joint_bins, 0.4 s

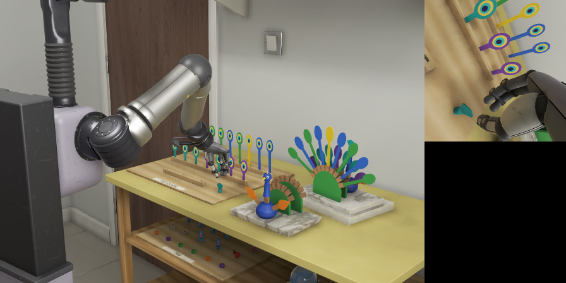R joints 125 13 31 98 -103 -49 91, 563 -105 73, -4 -26 -97, 99 -15 0, 14, tips 12 26 104, 20 53 105, 5 52 105, -8 34 56. Torso joints 730. Base. Camera -810 -1106 660, 77 58 -27, 60 -80 -1

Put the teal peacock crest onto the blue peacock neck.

114 122 124 122 118 131 144 31 128 130 128 128 125 128 128 125 128 128 128 128 128 128 128 128
